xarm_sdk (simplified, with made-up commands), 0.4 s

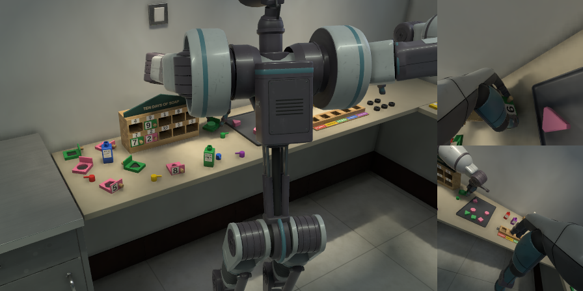R 387 -513 326, -1 0 -100, 97 23 -1, 119, tips 21 -14 152, 30 130 154, 6 130 155. L 727 33 36, -25 24 -94, -68 -73 0, 30, tips 21 -24 153, 21 -94 154, 9 -54 80. Camera -1004 349 897, 85 -16 -49, -18 -98 2
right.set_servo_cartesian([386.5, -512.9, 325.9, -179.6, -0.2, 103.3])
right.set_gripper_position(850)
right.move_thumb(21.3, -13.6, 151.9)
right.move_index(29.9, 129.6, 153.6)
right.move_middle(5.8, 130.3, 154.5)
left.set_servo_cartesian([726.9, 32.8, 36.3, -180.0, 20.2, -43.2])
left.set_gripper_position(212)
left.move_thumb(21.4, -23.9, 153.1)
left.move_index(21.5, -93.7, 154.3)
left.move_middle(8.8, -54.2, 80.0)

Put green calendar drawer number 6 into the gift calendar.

right.set_servo_cartesian([386.1, -512.9, 325.9, -179.6, -0.2, 103.3])
right.move_thumb(21.2, -13.5, 151.9)
right.move_index(30.0, 129.5, 153.6)
right.move_middle(5.7, 130.2, 154.5)
left.set_servo_cartesian([680.4, 18.1, 77.4, -180.2, 20.2, -64.6])
left.set_gripper_position(105)
left.move_thumb(23.9, -52.3, 146.9)
left.move_index(25.5, -65.6, 148.2)
left.move_middle(8.8, -54.3, 78.9)
